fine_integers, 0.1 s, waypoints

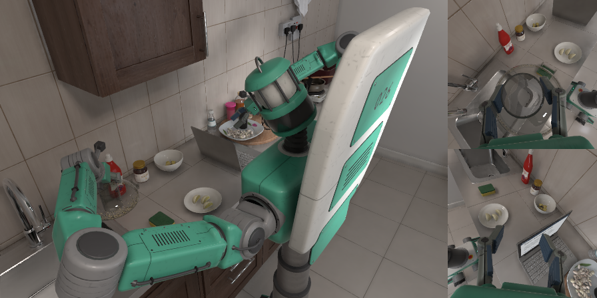R 474 -244 1210, 48 56 -68, 76 -64 0, 65. L 495 376 1258, 50 -45 -74, -67 -75 1, 62. Base. Camera -325 725 1875, 56 -63 -54, -76 -65 -4
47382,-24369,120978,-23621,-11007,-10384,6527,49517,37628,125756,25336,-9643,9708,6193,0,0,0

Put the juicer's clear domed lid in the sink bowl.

47343,-24449,120979,-23466,-11147,-10347,6526,49480,37555,125838,25312,-9755,9689,5246,-71,2814,1
